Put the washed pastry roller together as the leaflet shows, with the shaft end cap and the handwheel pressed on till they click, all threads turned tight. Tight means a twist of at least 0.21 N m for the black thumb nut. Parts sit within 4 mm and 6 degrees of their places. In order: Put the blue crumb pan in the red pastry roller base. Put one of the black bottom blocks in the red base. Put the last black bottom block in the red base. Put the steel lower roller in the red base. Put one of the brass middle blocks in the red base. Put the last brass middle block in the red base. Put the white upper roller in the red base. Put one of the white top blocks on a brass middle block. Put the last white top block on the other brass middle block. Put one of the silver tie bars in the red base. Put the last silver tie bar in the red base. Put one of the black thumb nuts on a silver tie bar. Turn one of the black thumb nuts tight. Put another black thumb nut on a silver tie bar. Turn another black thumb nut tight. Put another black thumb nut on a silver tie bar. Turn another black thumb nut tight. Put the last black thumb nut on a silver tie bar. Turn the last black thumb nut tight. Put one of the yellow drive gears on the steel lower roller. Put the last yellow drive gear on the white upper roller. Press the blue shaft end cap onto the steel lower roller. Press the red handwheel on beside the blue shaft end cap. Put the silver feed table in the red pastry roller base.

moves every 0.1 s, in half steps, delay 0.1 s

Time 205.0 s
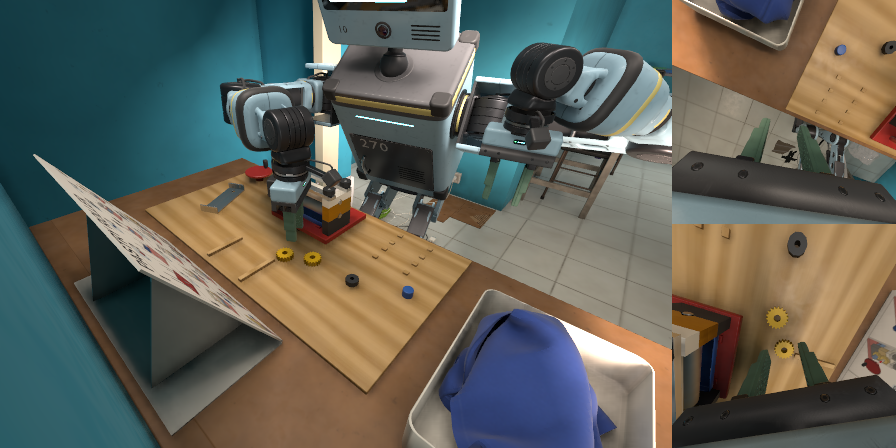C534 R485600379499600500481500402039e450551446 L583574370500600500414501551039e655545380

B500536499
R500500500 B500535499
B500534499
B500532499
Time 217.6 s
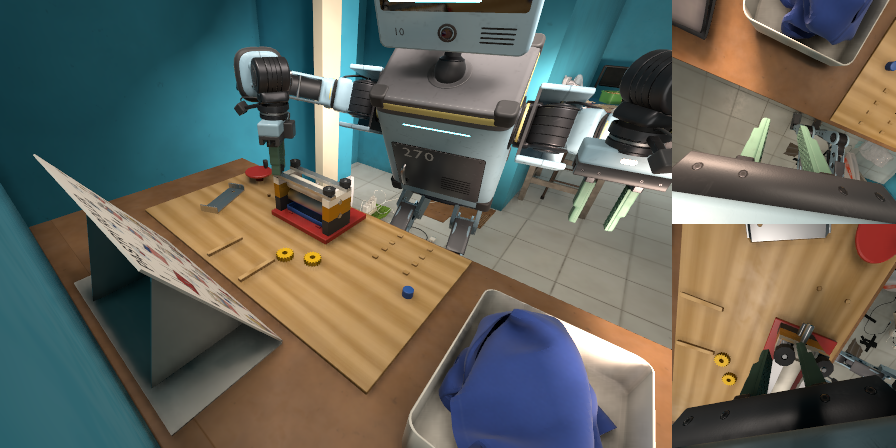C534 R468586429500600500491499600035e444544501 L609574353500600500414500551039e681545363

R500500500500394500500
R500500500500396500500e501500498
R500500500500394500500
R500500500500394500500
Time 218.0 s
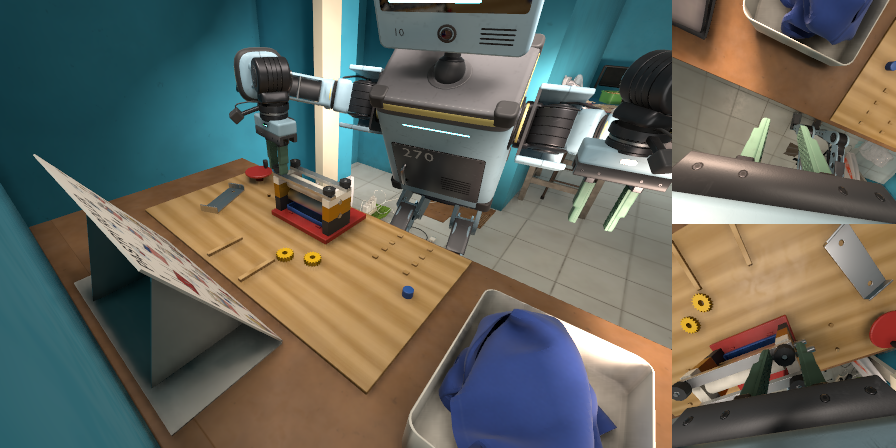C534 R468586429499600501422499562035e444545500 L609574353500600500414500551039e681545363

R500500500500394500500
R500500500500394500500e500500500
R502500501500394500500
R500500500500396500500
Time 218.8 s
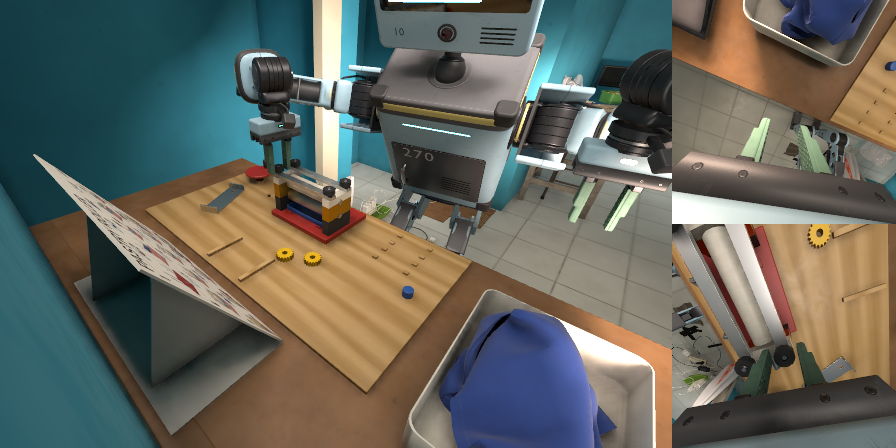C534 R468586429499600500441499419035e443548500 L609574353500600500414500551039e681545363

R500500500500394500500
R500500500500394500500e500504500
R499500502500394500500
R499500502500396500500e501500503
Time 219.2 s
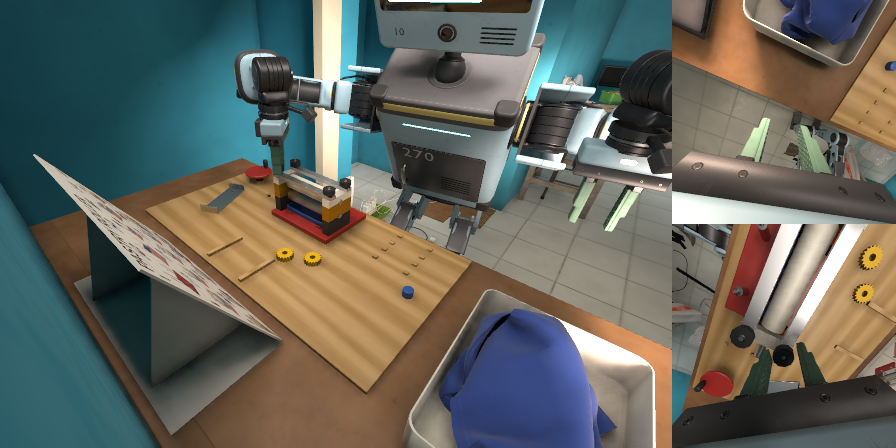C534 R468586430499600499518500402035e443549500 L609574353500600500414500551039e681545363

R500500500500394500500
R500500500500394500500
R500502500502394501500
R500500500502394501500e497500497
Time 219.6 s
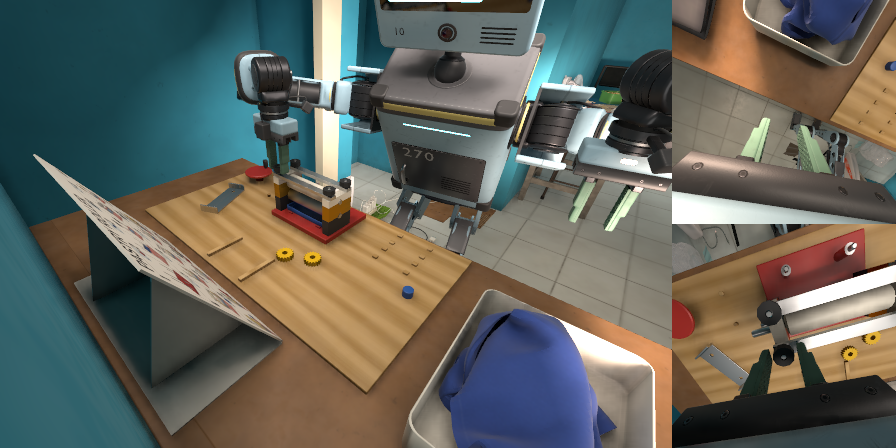C534 R468586430500600500584500445035e443550500 L609574353500600500414500551039e681545363

R501500498500394500500
R500500500500402500500
R500500500500440500500
R498500499500480500500
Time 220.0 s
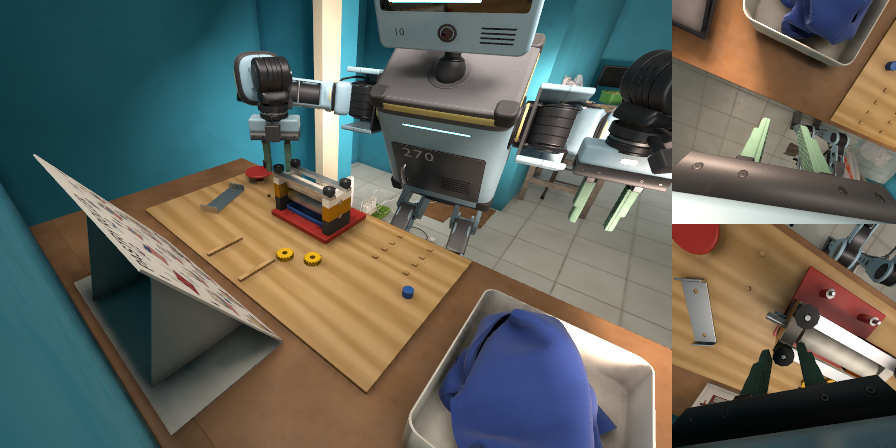C534 R468586430500600500600500508035e443551499 L609574353500600500414500551039e681545363

hold
R500500500
R500500500500502500481
R500500500500506500500
R500500500500518500500
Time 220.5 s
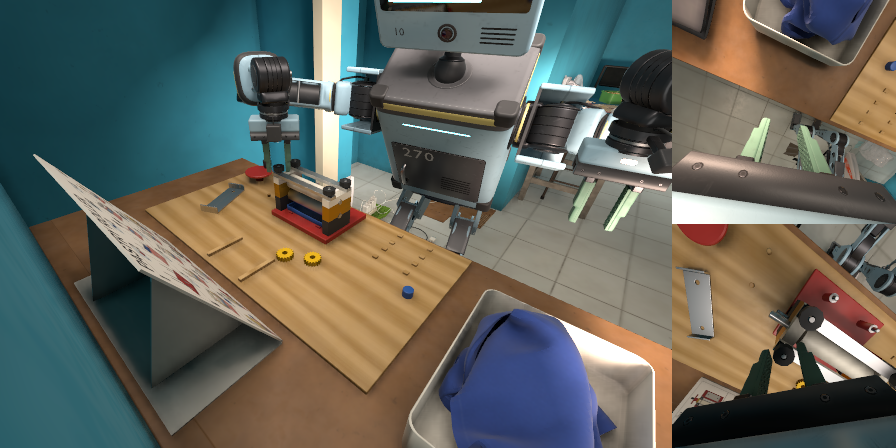C534 R468586430500600500600500508026e443551499 L609574353500600500414500551039e681545363

R500500500500552500500e499490502
R500500500500586500500
R500500500500602500500
R502500501500604500500
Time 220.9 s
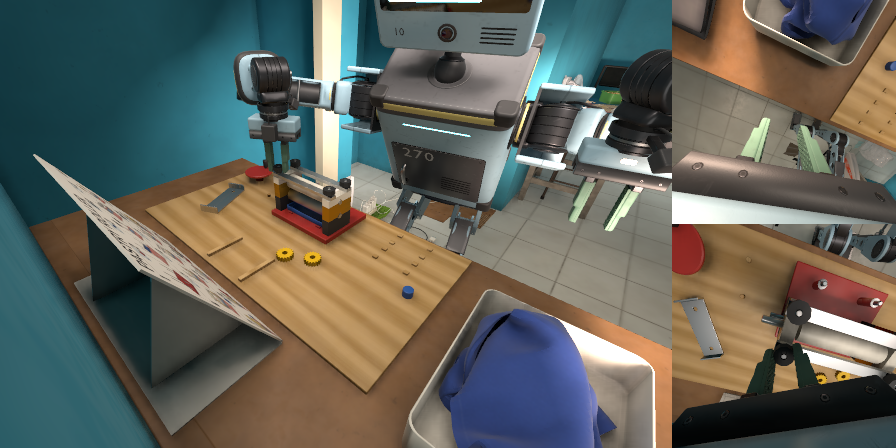C534 R468586430500600500593500462025e443550499 L609574353500600500414500551039e681545363

R502500501500604500500
R502500501500606500500e501492503 Le502500501
R503500499500604500500
R503500499500604500500
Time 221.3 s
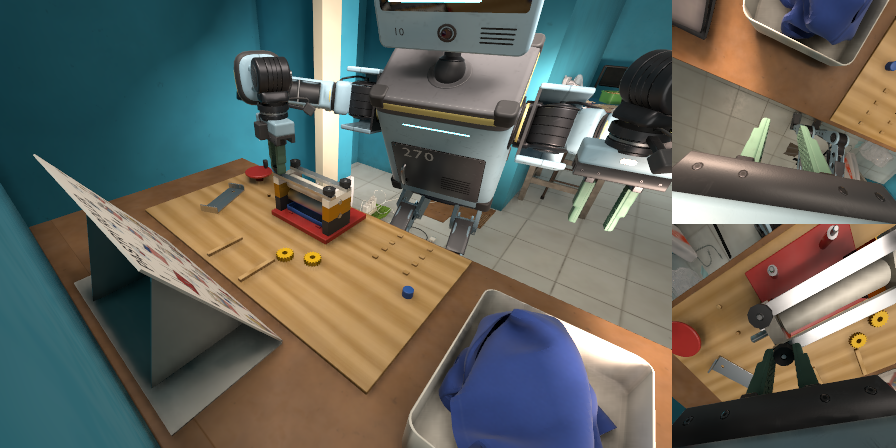C534 R468586430499600500537500407025e443549500 L609574353500600500414500551039e681545363

R503500499500604500500e501492503
R503500499500606500500
R503500499500606500500
R503500499500604500500
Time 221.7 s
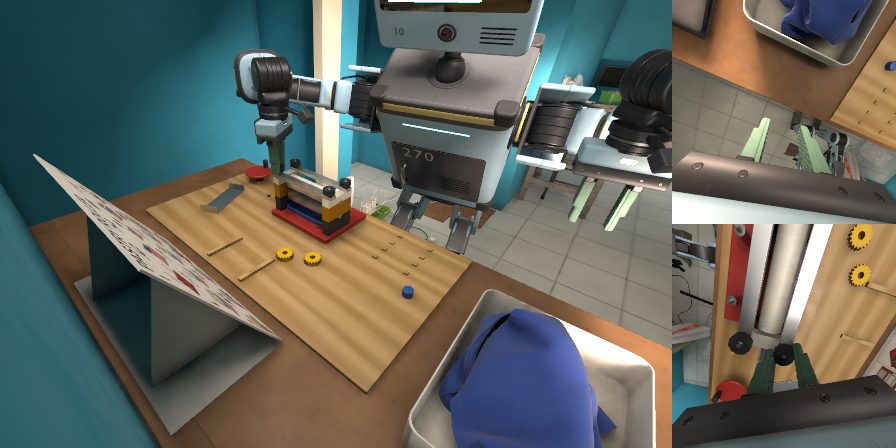C534 R468586430499600500459500409025e443548500 L609574353500600500414500551039e681545364

R503500497500604500500e501490503
R503500497500604500500
R503500497500604500500
R502500496499604502500
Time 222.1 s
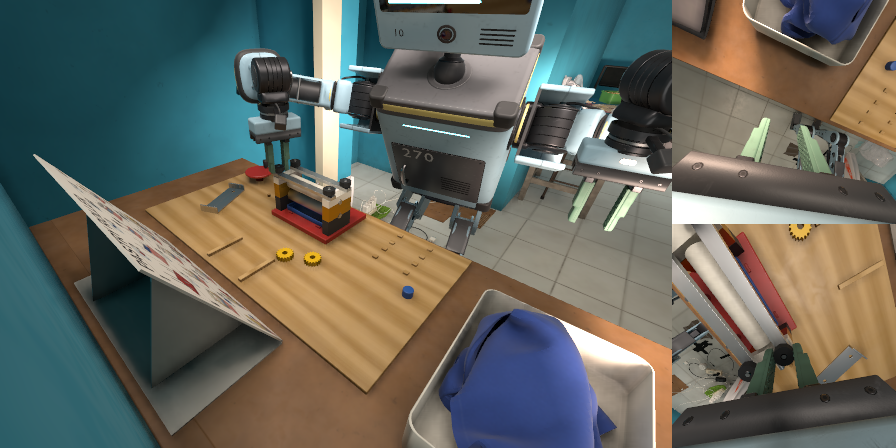C534 R468586430499600501406500466025e443547500 L609574353500600500414500551039e681545363

R502500496499604502500
R502500496499606502500e501492498
R502500496499606502500
R502500496500604500500
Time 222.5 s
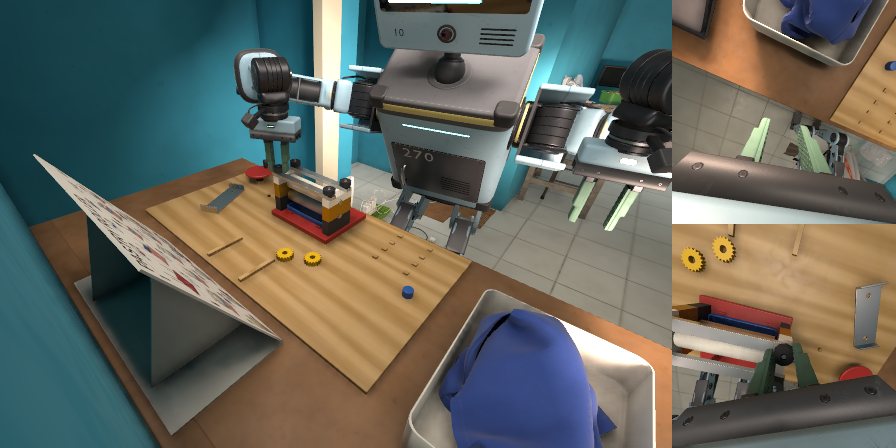C534 R468586430500600501410499544025e443546500 L609573353500600499414501551039e681544364

R502500496502604501500e500494500
R501500498502604501500
R501500498502606501500
R499500497502604501500e501492498
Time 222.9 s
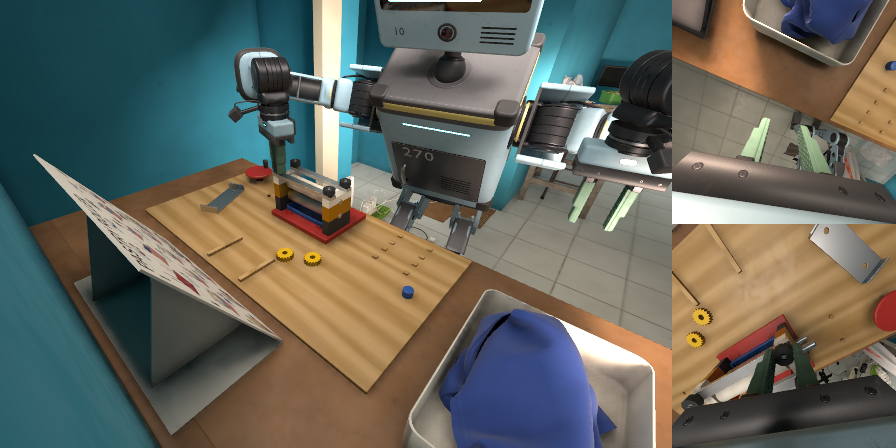C534 R468586430500600500468500595025e444545501 L609574353500600500414500551039e681545364

R499500497502604501500
R499500497500606500500
R499500497500606500500e502492501
R500500500500598500500
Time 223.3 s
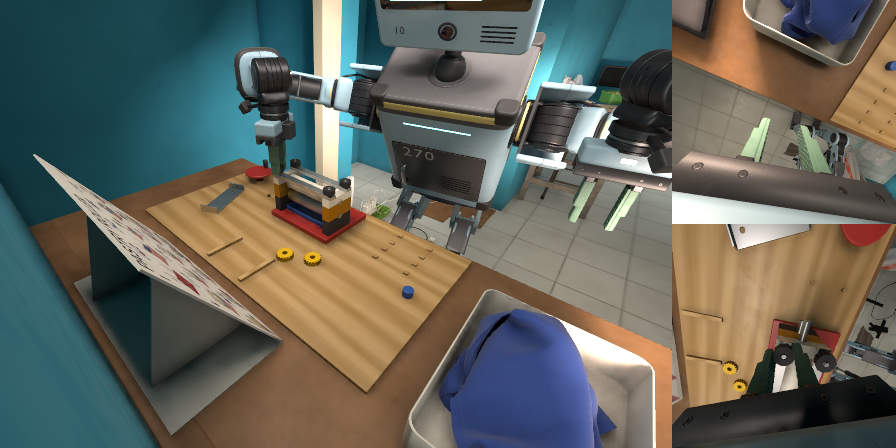C534 R468586430500600500537500593025e444544501 L609574353500600500414500551039e681544364

R500500500500560500500
R500500500500520500500
hold
hold
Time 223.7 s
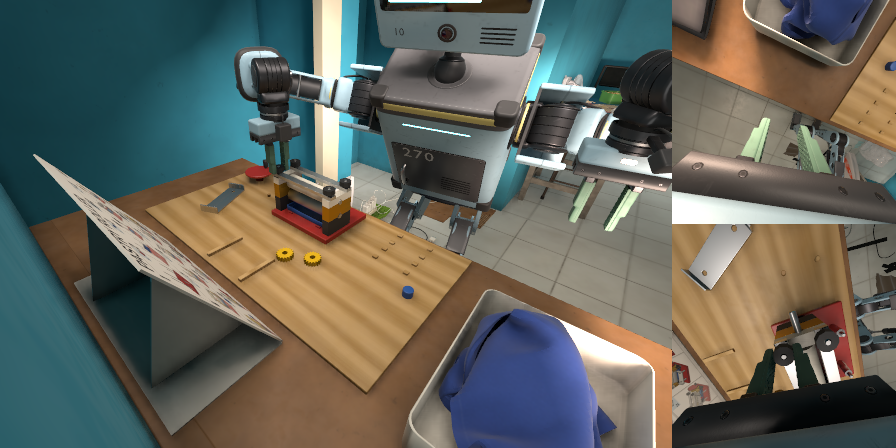C534 R468586430500600500575500566025e444543501 L609574353500600500414500551039e681545364

R500500500500454500510
R500500500500410500500
R500500500500396500500e501502494
R501500498500394500500
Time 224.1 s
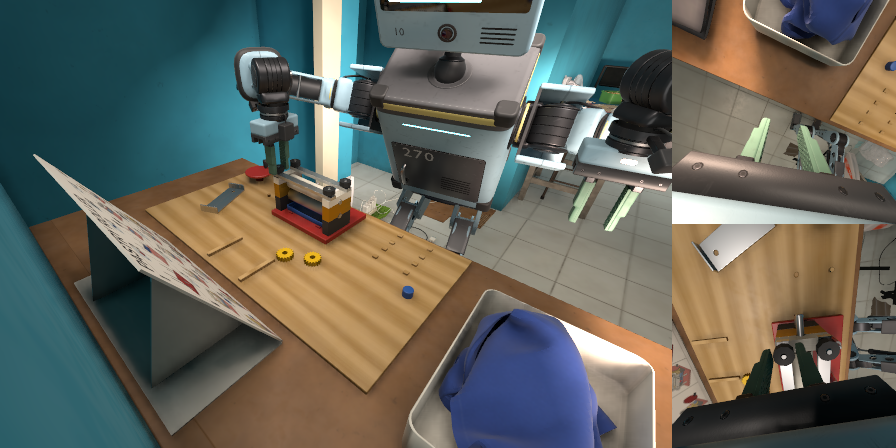C534 R468586430500600500540500591035e444544501 L609574353500600500414500551039e681545364

R501500498500394500500
R500500500502394501500e500498500
R500500500500394500500
R500498500500396500500
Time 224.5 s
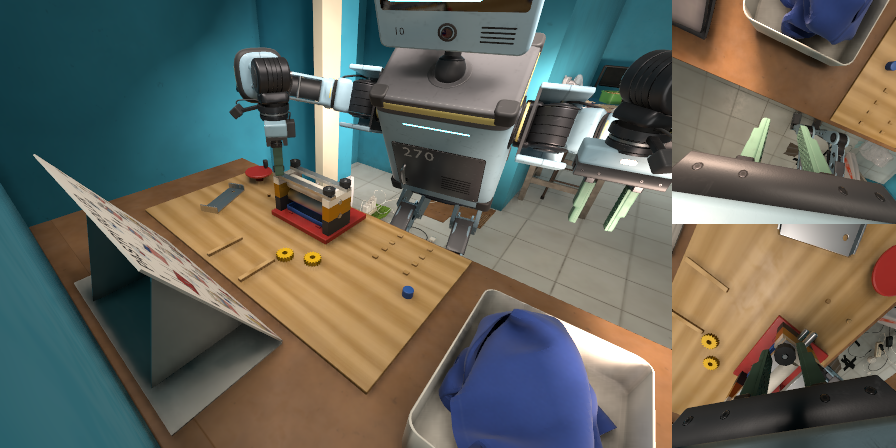C534 R468587429499600501471499596035e444545500 L609574353500600500414500551039e681545363

R499500502500396500500
R500502500500394500500
R500500500500394500500e500500500
R500500500500394500500
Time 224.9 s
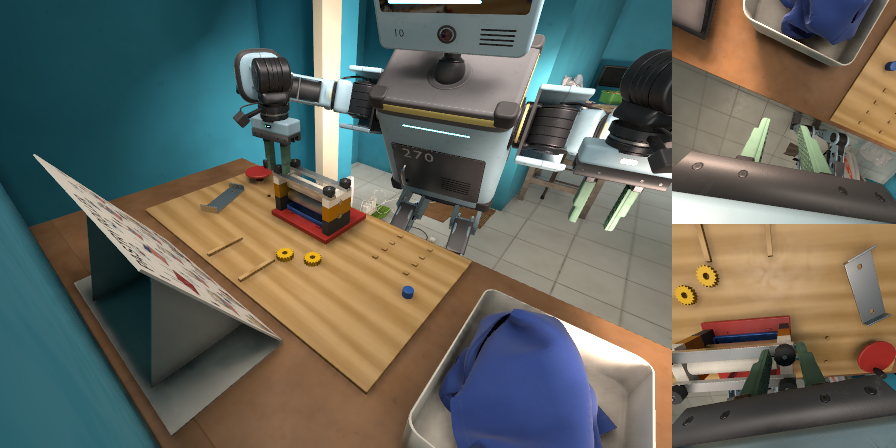C534 R468586429499600501411499546035e443547500 L609574353500600500414500551039e681545363

R500500500500394500500
R500500500500396500500
R500500500500396500500e499504502
R500500500500394500500
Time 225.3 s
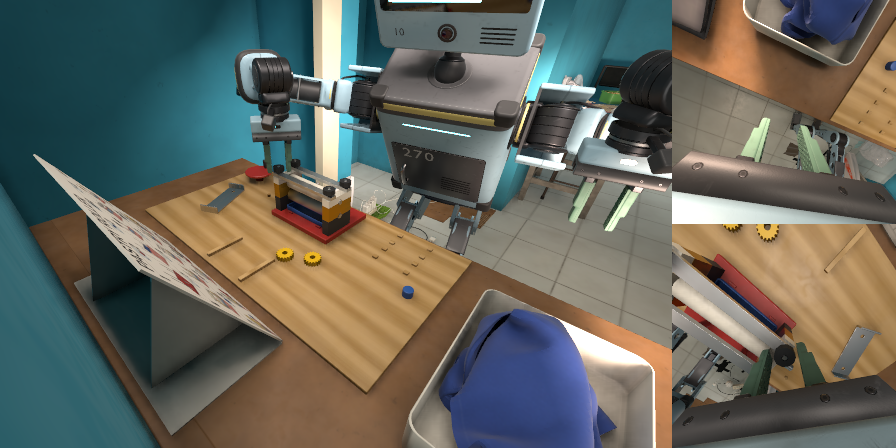C534 R468586429499600500409499458035e443548500 L609574353500600500414500551039e681545363

R500500500500394500500
R500500500500394500500e500504500
R500500500500394500500
R500500500501394498500e500502500
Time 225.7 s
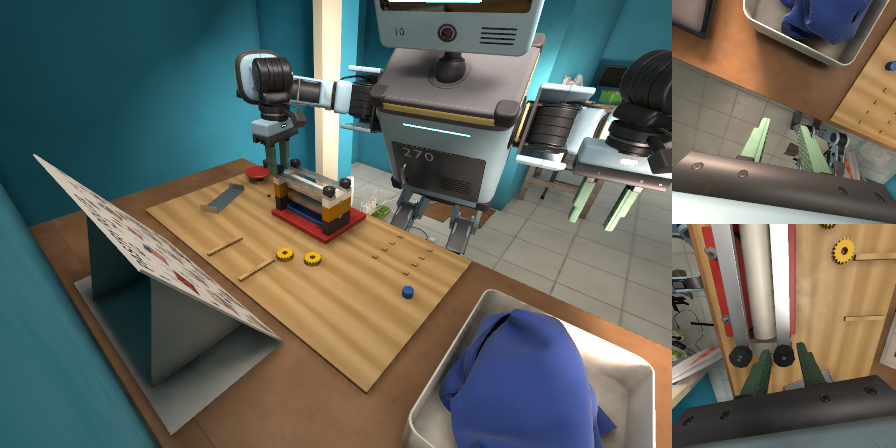C534 R468586429499600500468499405035e443549500 L609574353500600500414500551039e681545364

R500500500501394498500
R500500500500396500500
R499502502500396500500e498504499
R499500502500394500500
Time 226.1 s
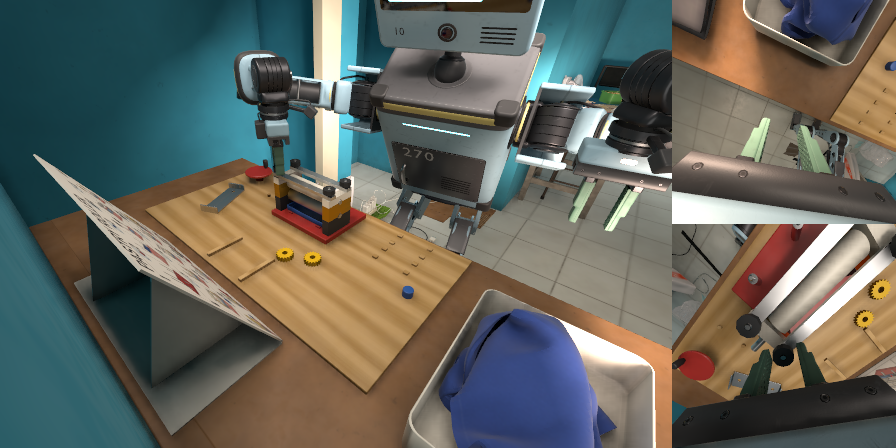C534 R468586429500600500546500411035e443550500 L609574353500600500414500551039e681545364

R500500500500394500500
R500500500500394500500e498500499
R500500500500394500500
R500500500500402500500
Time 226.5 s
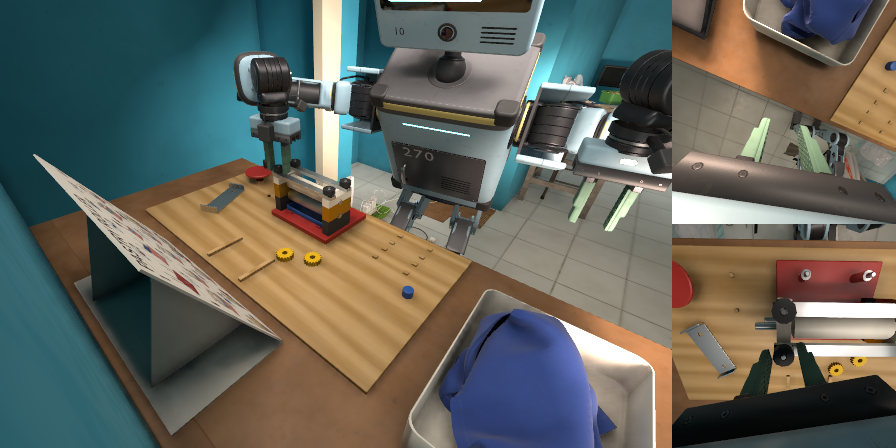C534 R468586430500600500593500463035e443550500 L609574353500600500414500551039e681545364

R500500500500440500500
R500500500500480500500
hold
hold
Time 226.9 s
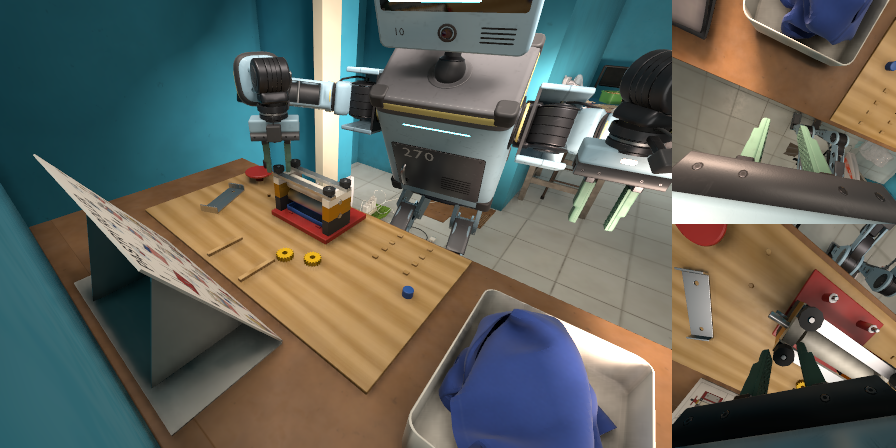C534 R468586430500600500600500509035e443551499 L609574353500600500414500551039e681545364

R500500500500506500481
R498500499500518500500
R500500500500552500500e499490502
R500500500500586500500
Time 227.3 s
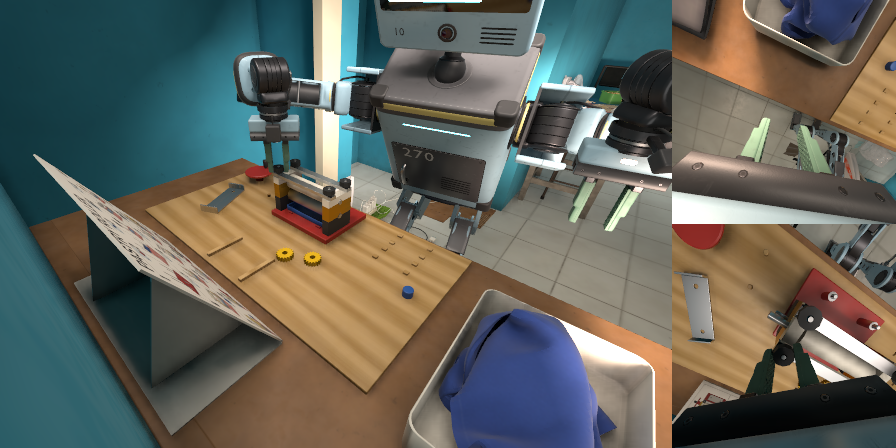C534 R468586430500600500600500503026e443551499 L609574353500600500414500551039e681545364

R500500500500602500500
R500500500500604500500
R500500500500604500500
R501500498500606500500e502490501 Le500500500
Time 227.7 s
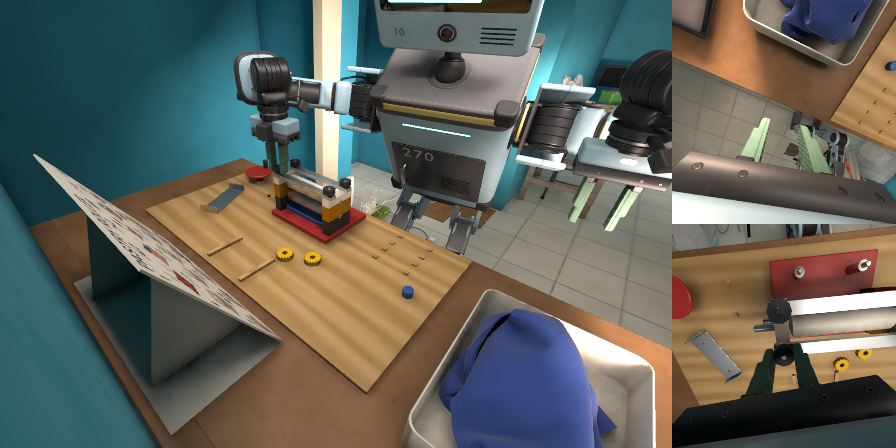C534 R468586430500600500570500429025e443550500 L609574353500600500414500551039e681545363

R503500499500606500500
R503500499500604500500
R503500499500604500500
R503500499500604500500e502494496
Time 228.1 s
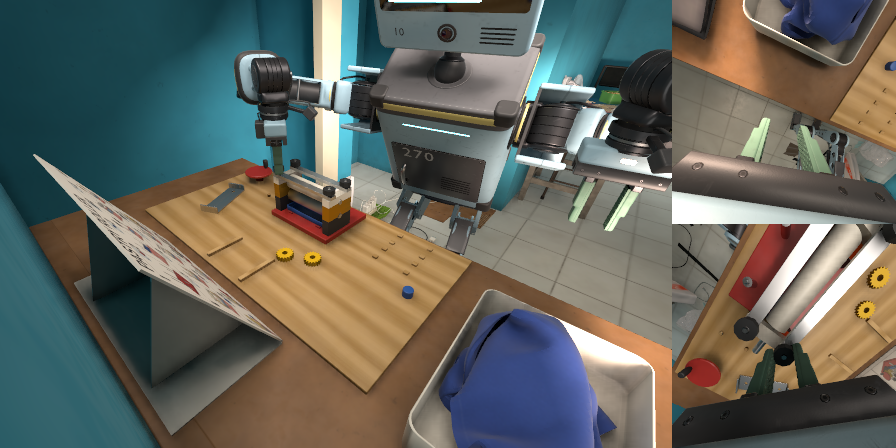C534 R468586430499600500508500400025e443549500 L609574353500600500414500551039e681545363

R503500499500604500500
R503500499500604500500
R503500499500606500500e502490501
R503500499500606500500
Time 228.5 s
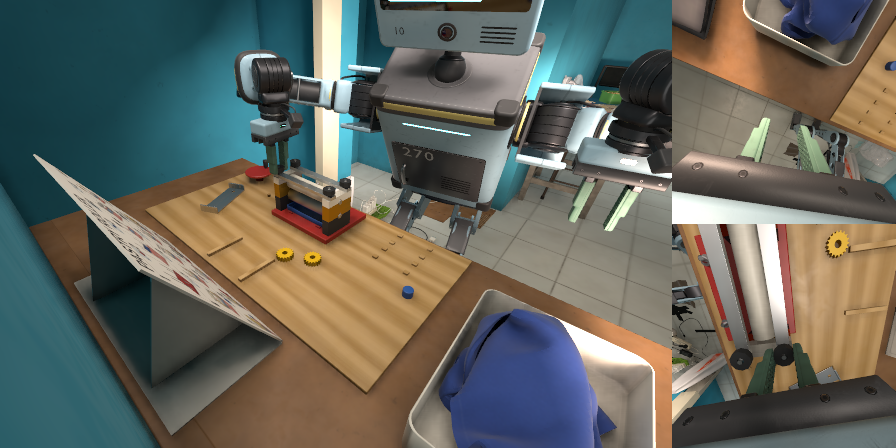C534 R468587430499600500434499425025e443548500 L609574353500600500414501551039e681545364

R503500499500604500500
R501500498500604500500
R501500498500604500500e501494498
R501500498500604500500
